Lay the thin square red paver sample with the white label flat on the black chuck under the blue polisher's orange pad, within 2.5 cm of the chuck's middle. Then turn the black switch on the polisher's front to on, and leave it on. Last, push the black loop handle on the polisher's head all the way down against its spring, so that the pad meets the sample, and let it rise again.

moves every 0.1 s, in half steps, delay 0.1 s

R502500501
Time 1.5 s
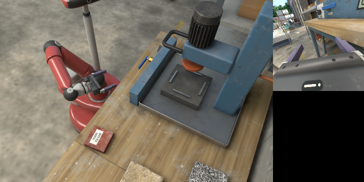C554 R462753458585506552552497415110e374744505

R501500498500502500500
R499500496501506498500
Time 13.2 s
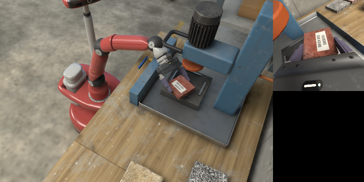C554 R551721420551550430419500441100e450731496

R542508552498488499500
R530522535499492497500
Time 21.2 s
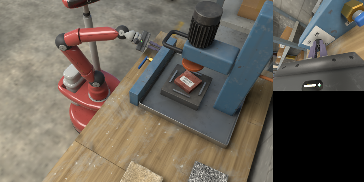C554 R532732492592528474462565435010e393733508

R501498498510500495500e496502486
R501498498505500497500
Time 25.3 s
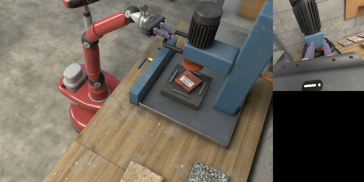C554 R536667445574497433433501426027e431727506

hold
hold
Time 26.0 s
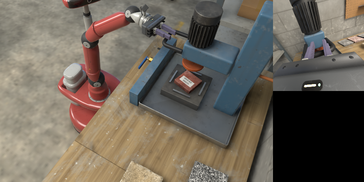C554 R536667445574497433433501426027e431727506

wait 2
R496508499499500502500
R496520499501500504500
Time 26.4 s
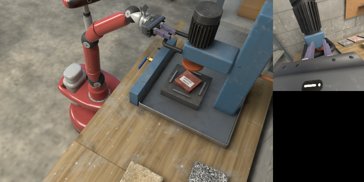C554 R536667445574497433433501426027e431727506

R498540499506500508500
R501562498508500513500
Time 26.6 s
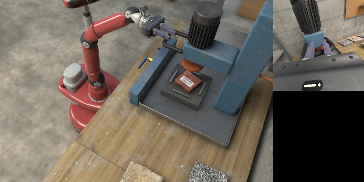C554 R536669445574498433433500426027e430727506

R501576498509500518500
R501580496511500518500
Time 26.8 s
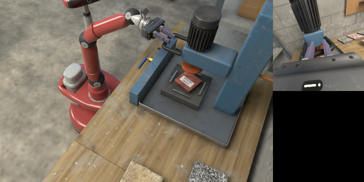C554 R536675445574503433433500426027e428727506

R501582496510500520500
R503582497510500520500
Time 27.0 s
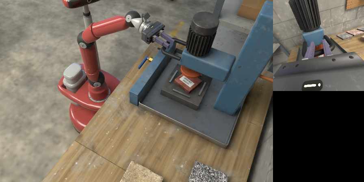C554 R536682445574509433433498426027e425727506

R503574497509500518500
R501562496508500515500
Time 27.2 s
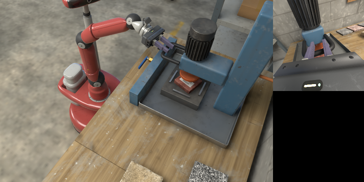C554 R537690445573516434433497426027e424727505

R501552496504500512500
R501548496503500509500
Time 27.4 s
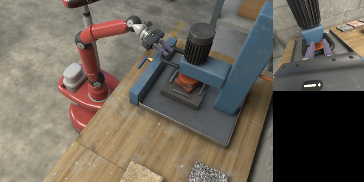C554 R537695445572521434433496426027e423727505

R501542496
R501536496
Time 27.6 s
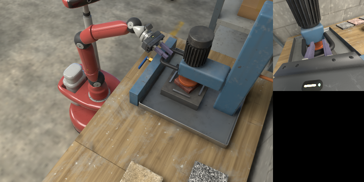C554 R537699445572524434433496426027e422727505

R501528496
hold
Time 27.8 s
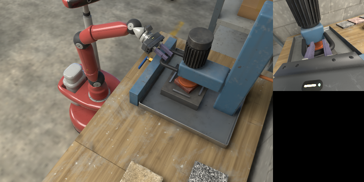C554 R537700445572523434433497426027e421727505

R503528497
hold
R503526497
R503518497
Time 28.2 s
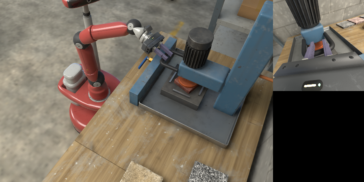C554 R537700445572523434433497426027e421727505

R503504497
R501478496496500501500
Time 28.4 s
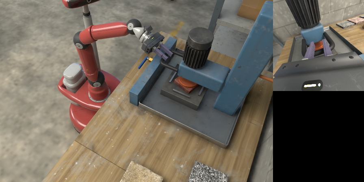C554 R537700445572523435433497426027e421727505

R501448498492500493500
R499432497489500488500
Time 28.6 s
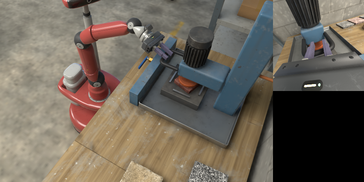C554 R537697445572523434433497426027e422727505

R499424497489500484500
R498422499487502483500
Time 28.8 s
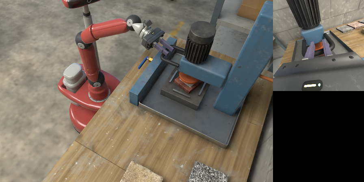C554 R537690445573517434433497426027e424727505

R496420499487502483503
R496422501489500484500
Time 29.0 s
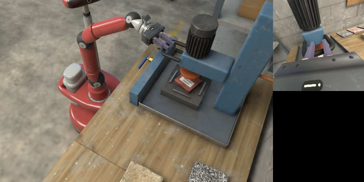C554 R536681445574509433433499426027e426727506

R495424503491498484520
R486438510495500490500
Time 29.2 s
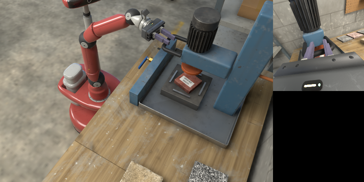C554 R536675445574503432432499426030e429727506

R475456519497500497534
R457472534
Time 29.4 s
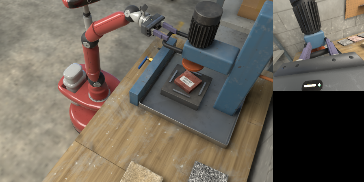C554 R535666446574498433433501426050e432727507

R441484546501500498538
R439490549501500498500
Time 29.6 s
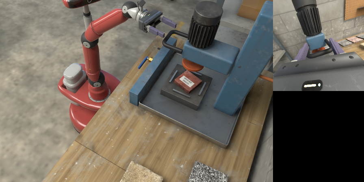C554 R532663450574497433433500426078e429727507

R447494546500500500518
R461498534
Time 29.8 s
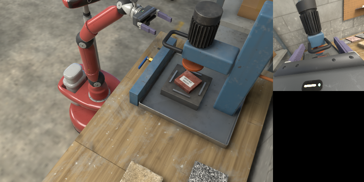C554 R525662455574496433433501426102e423727506

R475498519
R489500507
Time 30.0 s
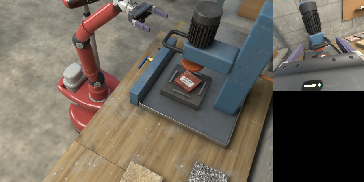C554 R521662460574497433433501426110e418727506

R496500501
hold
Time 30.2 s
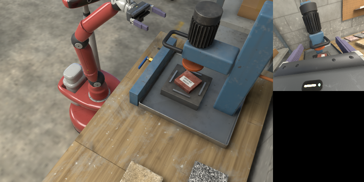C554 R519662461574497433433501426110e417727506

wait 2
R499500497
R501502496
hold
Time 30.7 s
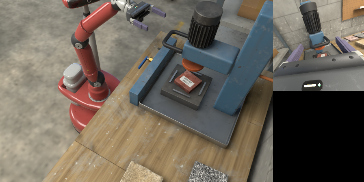C554 R519662461574497433433501426110e417727506

R499500497
hold
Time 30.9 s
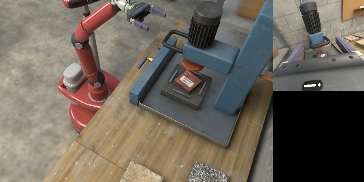C554 R520662461574497433433501426110e417727506

hold
hold
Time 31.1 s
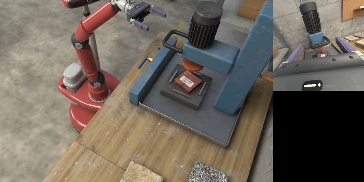C554 R520662461574497433433501426110e417727506

hold
hold
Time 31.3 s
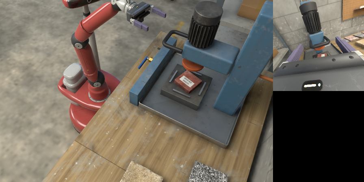C554 R520662461574497433433501426110e417727506

hold
hold
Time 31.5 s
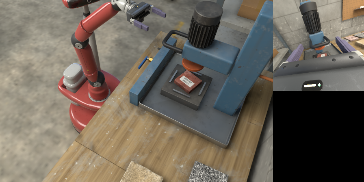C554 R520662461574497433433501426110e417727506

hold
hold
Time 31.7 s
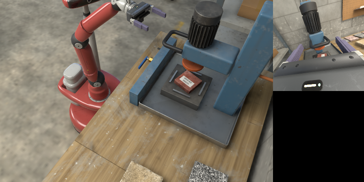C554 R520662461574497433433501426110e417727506

done
